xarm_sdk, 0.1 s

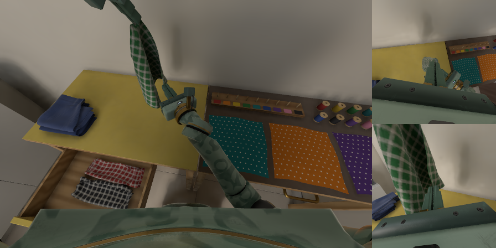R 532 71 949, 87 50 -3, 50 -87 0, 2. L 546 123 1164, 49 -31 -81, -53 -85 0, 2. Base. Head 0 58. Camera 156 0 1306, 53 0 -85, 0 -100 0
right.set_servo_cartesian([532.1, 71.3, 949.2, 174.0, -88.2, 35.8])
right.set_gripper_position(13)
left.set_servo_cartesian([545.6, 122.9, 1163.7, 180.0, -35.6, -31.9])
left.set_gripper_position(13)
base.move(0.0, 0.0, 0.0)
head.move(-0.1, 57.9)

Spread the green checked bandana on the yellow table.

right.set_servo_cartesian([531.9, 70.2, 949.5, 172.5, -87.8, 37.5])
right.set_gripper_position(0)
left.set_servo_cartesian([545.4, 124.0, 1163.4, 180.0, -35.6, -32.1])
left.set_gripper_position(0)
base.move(0.0, -0.1, 0.0)
